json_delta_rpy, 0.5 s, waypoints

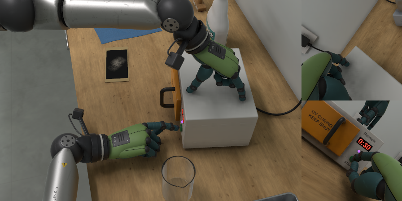R 596 -54 3, 64 -12 -76, 75 -14 65, 0, tips 33 78 95, 29 110 122, 5 40 64, -10 38 59, -22 38 54. L 741 -56 134, 0 0 -100, -81 58 0, 72, tips 15 13 123, 15 -106 123, 6 -43 75, -10 -40 66, -21 -39 59. Camera 402 -499 777, 24 58 -78, 92 -39 -2

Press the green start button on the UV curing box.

{"right": {"position": {"x": -9.6, "y": 3.7, "z": 0.2}, "rotation": {"roll": 0.0, "pitch": 0.3, "yaw": 0.0}, "thumb": {"thumb_x": 0.4, "thumb_y": 0.0, "thumb_z": 0.3}, "index": {"index_x": -0.2, "index_y": 0.6, "index_z": -0.3}, "middle": {"middle_x": 0.0, "middle_y": 0.3, "middle_z": 0.4}, "ring": {"ring_x": 0.0, "ring_y": -0.4, "ring_z": -0.2}, "little": {"little_x": 0.1, "little_y": 0.0, "little_z": -0.1}}, "left": {"position": {"x": -0.5, "y": 1.0, "z": -5.8}, "rotation": {"roll": -0.1, "pitch": 0.0, "yaw": 0.0}, "grip": 0.60, "thumb": {"thumb_x": 1.8, "thumb_y": -1.3, "thumb_z": 1.0}, "index": {"index_x": 1.2, "index_y": 10.7, "index_z": 3.7}, "middle": {"middle_x": 0.0, "middle_y": 0.0, "middle_z": 0.1}, "ring": {"ring_x": 0.0, "ring_y": 0.0, "ring_z": 0.1}, "little": {"little_x": 0.5, "little_y": -0.5, "little_z": -0.4}}}
